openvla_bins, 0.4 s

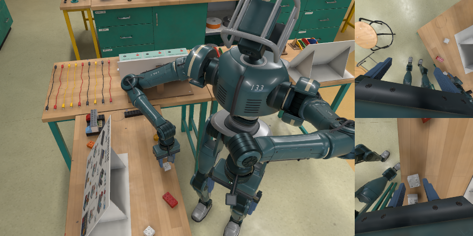R -49 203 1233, -2 72 70, -90 29 -33, 46. L 146 222 744, -1 72 69, -84 -39 39, 110. Base. Camera 1044, 1 -72 -69

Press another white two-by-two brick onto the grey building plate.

127 139 140 128 126 126 106 128 128 128 128 128 128 255 128 128 128
